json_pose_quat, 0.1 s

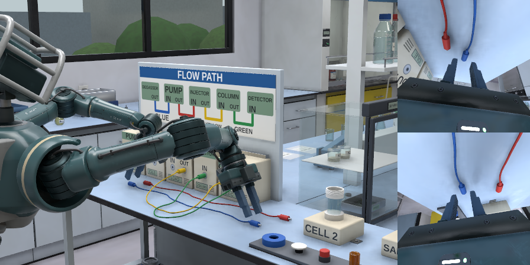R 503 -418 41, -1 -49 -87, 100 -1 0, 30. L 507 119 42, 1 50 -87, -100 1 0, 30. Base. Camera -585 -1374 521, 67 72 -18, 73 -69 -1
{"right": {"position": [0.503, -0.418, 0.041], "rotation": [0.179, 0.688, 0.680, -0.182], "gripper": 0.030}, "left": {"position": [0.507, 0.119, 0.042], "rotation": [0.183, -0.681, 0.686, 0.180], "gripper": 0.030}, "base": [0.000, 0.000, 0.000]}

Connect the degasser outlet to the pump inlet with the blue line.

{"right": {"position": [0.503, -0.417, 0.026], "rotation": [0.177, 0.689, 0.677, -0.187]}, "left": {"position": [0.507, 0.118, 0.027], "rotation": [0.179, -0.683, 0.684, 0.182]}}
